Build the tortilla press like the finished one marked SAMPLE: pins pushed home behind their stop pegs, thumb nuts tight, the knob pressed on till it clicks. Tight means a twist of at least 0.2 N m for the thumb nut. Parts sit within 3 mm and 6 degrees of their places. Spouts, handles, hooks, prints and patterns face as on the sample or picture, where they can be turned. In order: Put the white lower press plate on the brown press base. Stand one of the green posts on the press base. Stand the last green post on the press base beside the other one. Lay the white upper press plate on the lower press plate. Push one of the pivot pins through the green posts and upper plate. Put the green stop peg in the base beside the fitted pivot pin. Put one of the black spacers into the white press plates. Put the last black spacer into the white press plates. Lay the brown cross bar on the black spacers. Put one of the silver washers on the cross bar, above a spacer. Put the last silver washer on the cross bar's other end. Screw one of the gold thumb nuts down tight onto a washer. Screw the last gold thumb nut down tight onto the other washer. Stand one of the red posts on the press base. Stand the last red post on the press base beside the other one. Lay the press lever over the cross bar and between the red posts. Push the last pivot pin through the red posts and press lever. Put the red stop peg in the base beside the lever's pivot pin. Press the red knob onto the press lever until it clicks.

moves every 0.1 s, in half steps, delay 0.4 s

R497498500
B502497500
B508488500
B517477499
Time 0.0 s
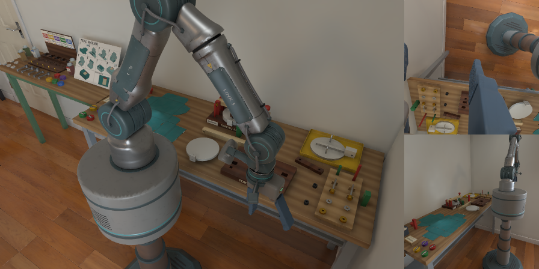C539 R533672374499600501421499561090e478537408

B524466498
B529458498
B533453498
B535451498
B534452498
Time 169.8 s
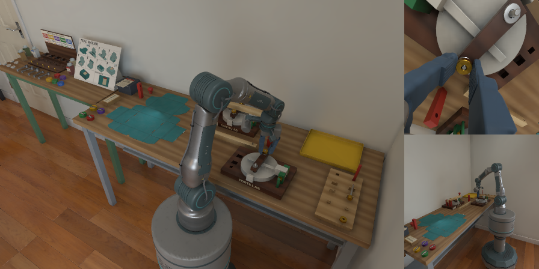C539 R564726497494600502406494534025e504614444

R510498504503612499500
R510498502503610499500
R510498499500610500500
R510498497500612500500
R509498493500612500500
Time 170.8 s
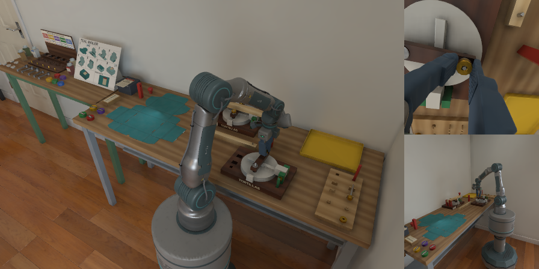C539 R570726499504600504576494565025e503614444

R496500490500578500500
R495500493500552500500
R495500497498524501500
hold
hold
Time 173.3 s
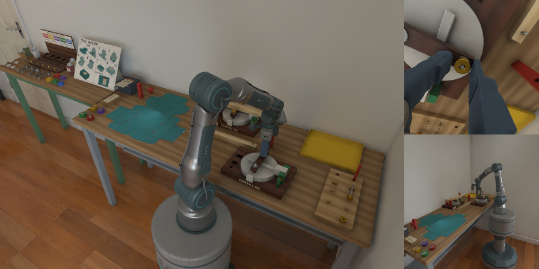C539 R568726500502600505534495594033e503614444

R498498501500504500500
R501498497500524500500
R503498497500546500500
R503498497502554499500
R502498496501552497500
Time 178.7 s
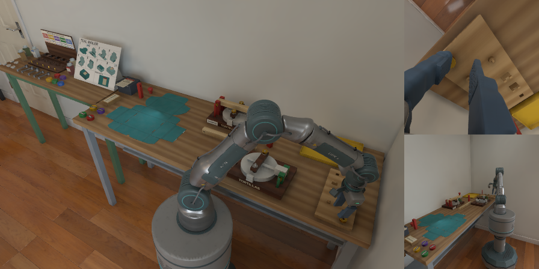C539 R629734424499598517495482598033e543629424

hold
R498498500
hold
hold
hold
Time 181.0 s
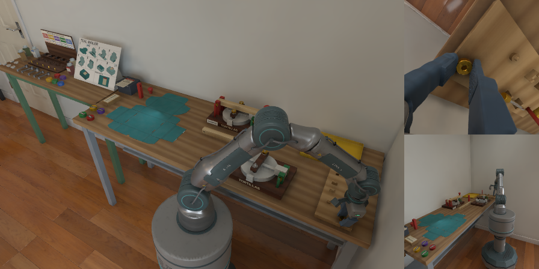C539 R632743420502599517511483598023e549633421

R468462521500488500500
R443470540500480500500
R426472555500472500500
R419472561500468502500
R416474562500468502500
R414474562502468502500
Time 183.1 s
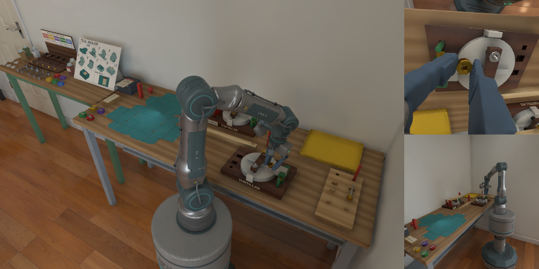C539 R563718471489599511428484568023e491612432

hold
hold
hold
hold
R498500494502490499500
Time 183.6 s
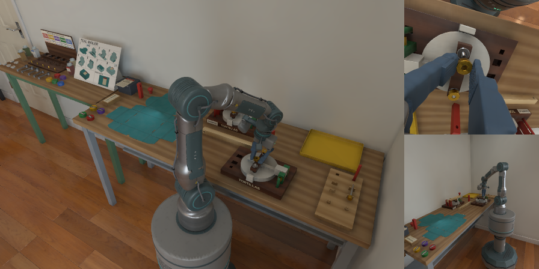C539 R551720480485598509419483556023e488612431

R494504487502482499500
R493504485501480502500
R492502486501482502500
R496502491500490500500
hold
hold
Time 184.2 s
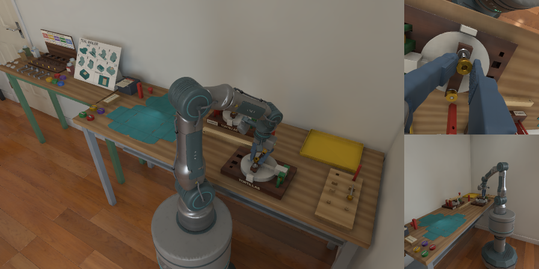C539 R550721478485598509415482549023e488612431

hold
R497500499
R497502499498498501500
R497506499
R497508499
R497510499
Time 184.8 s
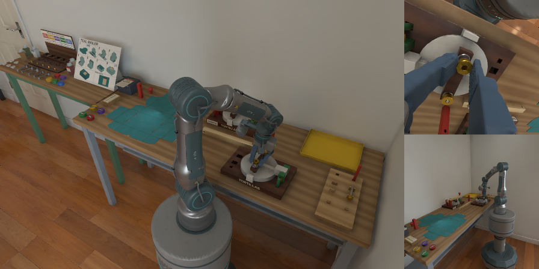C539 R550721477484598508412482543023e488612431

R499510498
R500506500
hold
hold
R501502502502520499500
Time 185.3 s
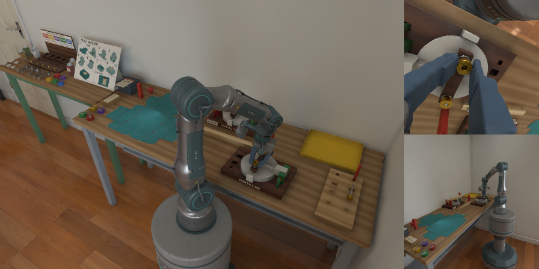C539 R550724477483598507411482543023e490612432

R502502503502544499500
R503502505502568499500
R506502508500586500500
R507500507500594500500
R509500505501596498500
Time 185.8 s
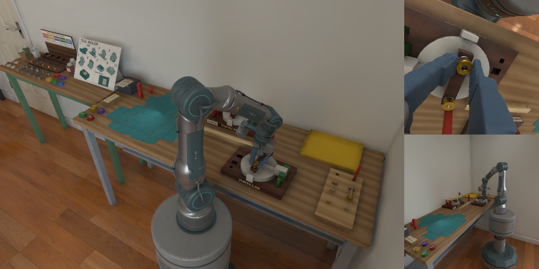C539 R550724477484598509416482551023e489612432

R509500504501596498500
R510500502500596500500
R510500500500596500500
R512500496502596500500
R511500494502596499500
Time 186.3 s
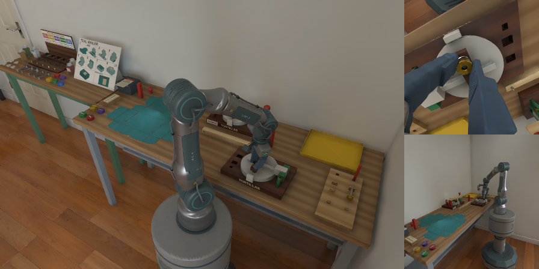C539 R552724479497598517489482598023e483612428

R509500495499596498500
R508500493499596498500
R506498489501596498500
R504498489501594498500
R502498488500594500500
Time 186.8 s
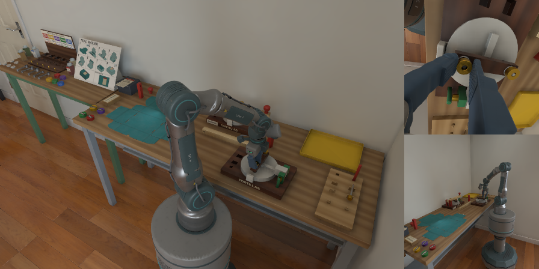C539 R555724478512599512570483569023e479612426

R501498490500596500500
R500498490500592500500
R498498490500576500500
R497498493500554500510
R497498495500530500509
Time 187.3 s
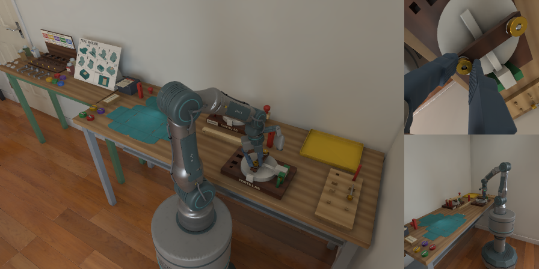C539 R556724475517599499599483497023e481612426

hold
hold
R497500500501500502500
R499502496508500511500
R501504494513500520500
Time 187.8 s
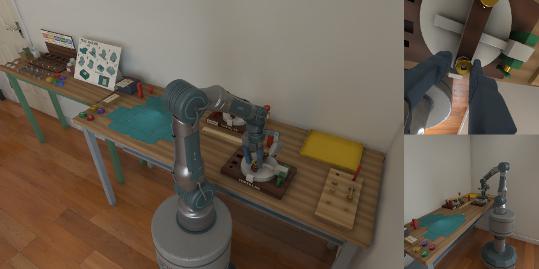C539 R556724474514599490584483449032e484612428

R502502496511500515500
hold
hold
hold
R499498503500474500500
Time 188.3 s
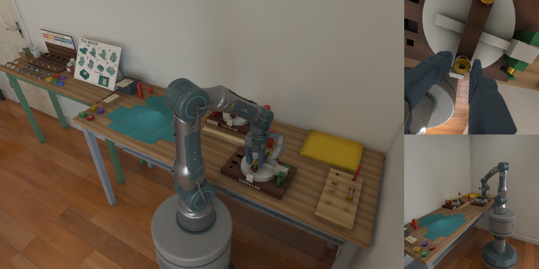C539 R557725473505600497585494448032e486612430

R502498506500446500500
R501498511500418500500
R501498513499398498500
R499498515500388498500
R494498514500384500500
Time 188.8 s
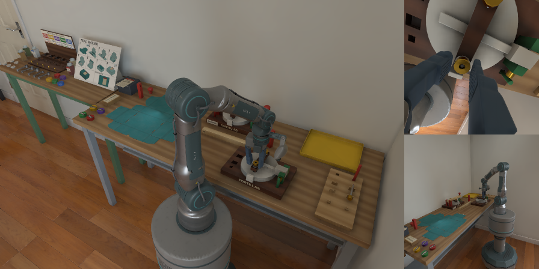C539 R557725474504600498591496460032e486612430

R491498514500384500500
R488498512500384500500
R484498508500384500500
R484498503501386502500
R483498502501386502500
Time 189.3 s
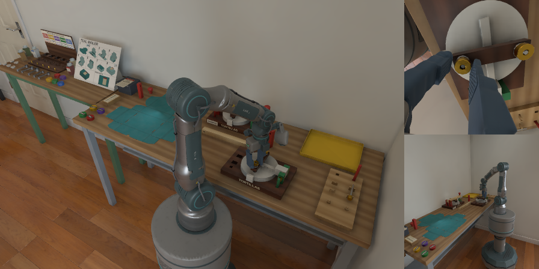C539 R556725478504600503578495563032e487612430

R483498498500384500500
R484498495500384500500
R483498491500384500500
R487498490500386500500
R489498488499386502500
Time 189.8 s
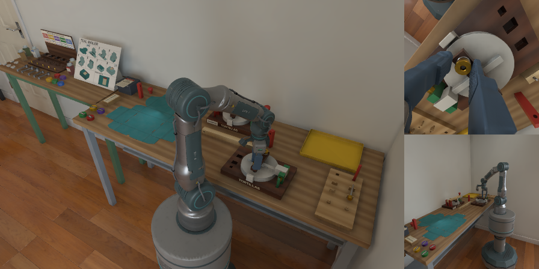C539 R553725480499600505491495599032e486612430

R491498484500384503500
R494498482501384502500
R498498482500384500500
R502498482500384500500
R504498484500386500500
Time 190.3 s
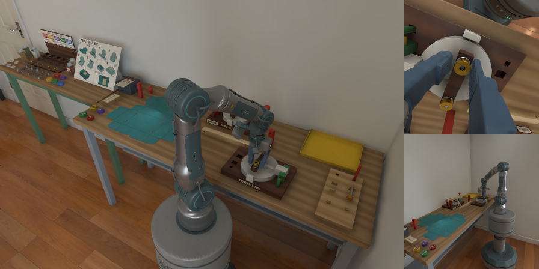C539 R549725477494600502408494538032e486612430

R507498488498386499500
R511498490498384499500
R513498493500388500500
R511498495500410500500
R507498502499436498467
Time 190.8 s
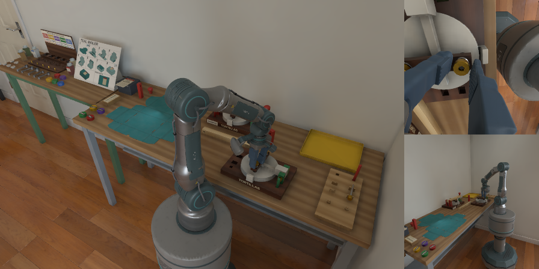C539 R550725473495600496431494428032e486612430

R503498503500464498500
R500498500
hold
hold
hold
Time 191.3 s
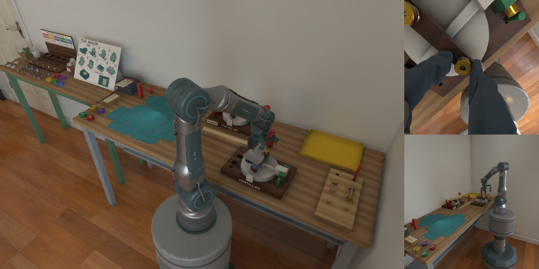C539 R553725472499600494496494400032e486612430

R498498498500504500500
R496498498500524500500
R494498500502548500500
R490498501502576500500
R488498503500598500500
